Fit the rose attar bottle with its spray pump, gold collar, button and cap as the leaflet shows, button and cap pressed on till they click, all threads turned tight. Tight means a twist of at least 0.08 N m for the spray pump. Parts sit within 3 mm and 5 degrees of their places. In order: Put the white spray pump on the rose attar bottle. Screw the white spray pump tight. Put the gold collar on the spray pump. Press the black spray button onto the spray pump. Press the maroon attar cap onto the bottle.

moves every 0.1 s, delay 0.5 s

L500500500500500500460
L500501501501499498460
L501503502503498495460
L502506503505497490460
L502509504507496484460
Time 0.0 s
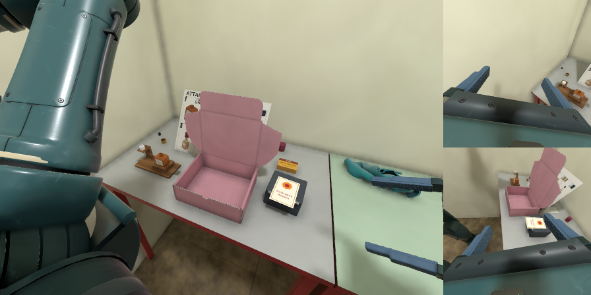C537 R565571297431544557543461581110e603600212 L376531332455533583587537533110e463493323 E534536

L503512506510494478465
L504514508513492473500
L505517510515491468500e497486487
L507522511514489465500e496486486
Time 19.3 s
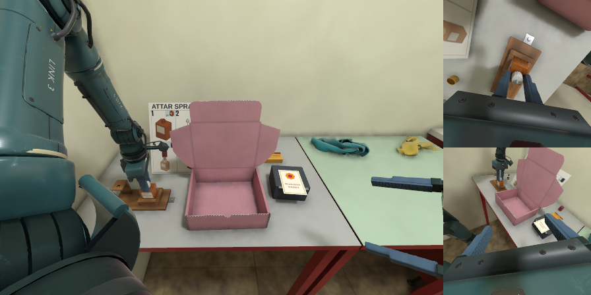C537 R565571297431544557543461581110e603600212 L437622354500600500540500408029e443497325 E534536

L500500500500445499500
L500500500500457500500
L500500500500472500500
L500500500500480500500
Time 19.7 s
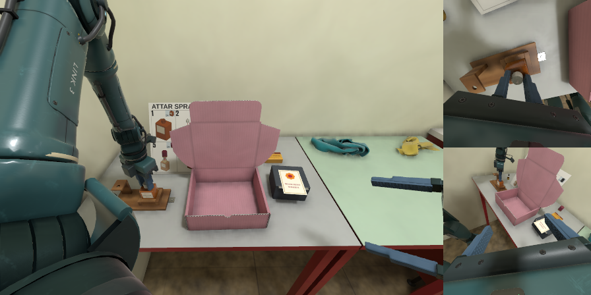C537 R565571297431544557543461581110e603600212 L437622354500600500596500471029e451497327 E534536

L500500500500482500500
L500500500500482500500
L500500500500481500500
L500500500500469499500
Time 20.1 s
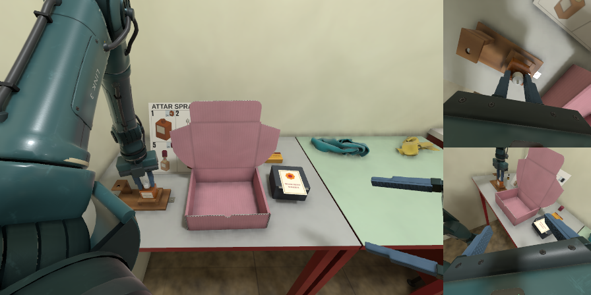C537 R565571297431544557543461581110e603600212 L437622354500600500591500541029e458499328 E534536

L500500500500453499500
L500500500500445500500
L501500501500444500500
L500500500500444499500
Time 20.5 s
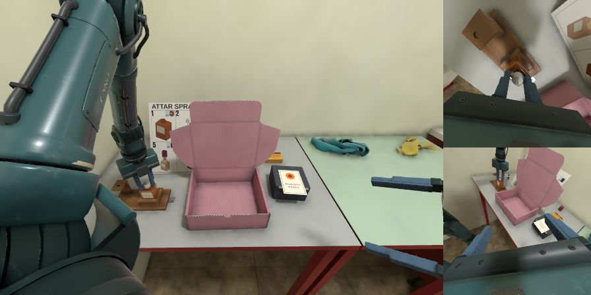C537 R565571297431544557543461581110e603600212 L437622354500600500575500566029e462500329 E534536

L500500500500444499500
L500500500500444500500
L500500501500444500500e516513501
L500500500500444499500
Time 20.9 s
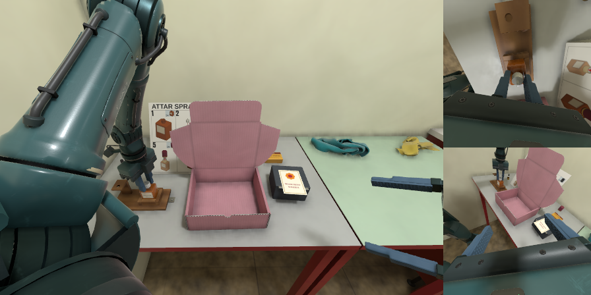C537 R565571297431544557543461581110e603600212 L437622354500600500513500599029e473504330 E534536

L500500500500443499500
L500500500500443500500e511510500
L500500500500444500500
L500499500500444499500
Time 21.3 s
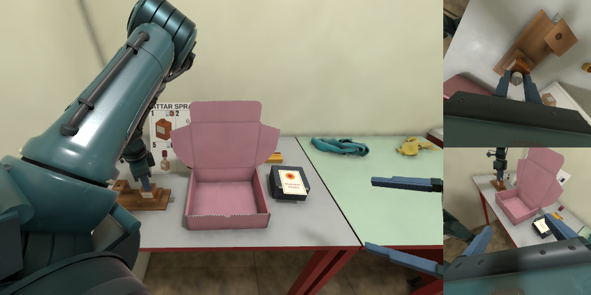C537 R565571297431544557543461581110e603600212 L437622354500600500433500575029e481510330 E534536

L500500500500444499500
L500500500500450500500
L500500500500459500485e503504500
L500500500501475499500
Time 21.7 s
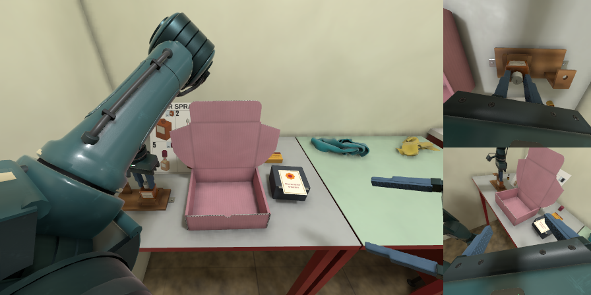C537 R565571297431544557543461581110e603600212 L437622354500600500400500498029e487515330 E534536

L500500500500491499500
L500500500500498500500
L500501500500501500500
L500501500500513500500
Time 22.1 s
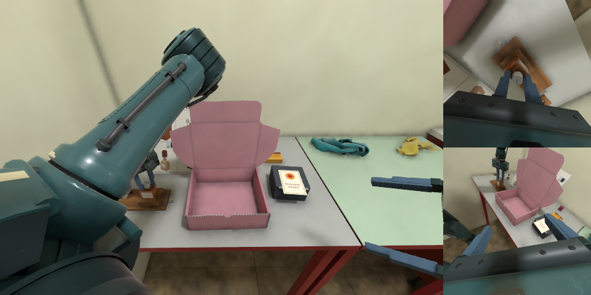C537 R565571297431544557543461581110e603600212 L437622354500600500431500427029e490519330 E534536

L500501500500528500490
L499501500500542501500
L499501500500552501500e493492500
L500501500500556501500
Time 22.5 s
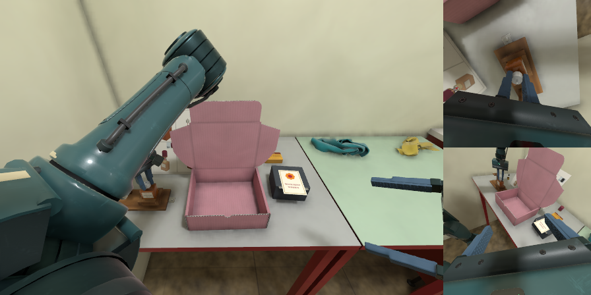C537 R565571297431544557543461581110e603600212 L437622354500600500443500418021e490519330 E534536

L499501500500556501500e490490500
L499501500500556501500
L499501500500557501500
L499501500500557502500e488489500
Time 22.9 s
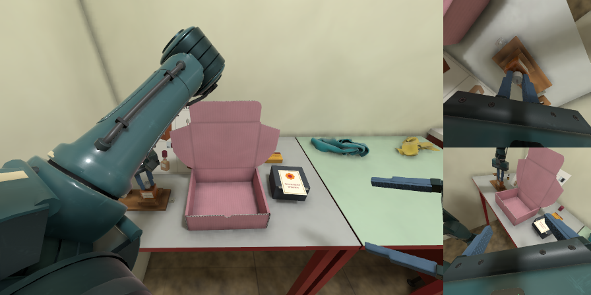C537 R565571297431544557543461581110e603600212 L437622354500600500411500454021e488516330 E534536

L499501500500557502500
L499501500500556501500
L499501500500556501500
L498501500501557501500e479486498
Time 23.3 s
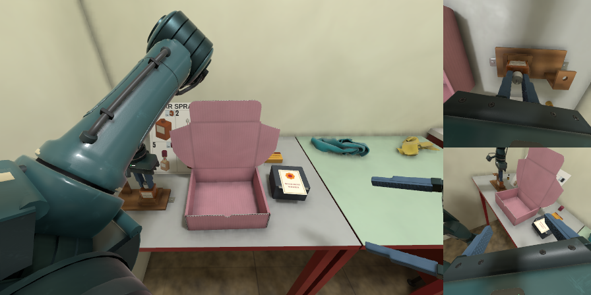C537 R565571297431544557543461581110e603600212 L437621354501600500407501538021e483512331 E534536

L498501500501557501500
L498501500501556501500
L498501500501556501500e474488497
L498502500501557501500
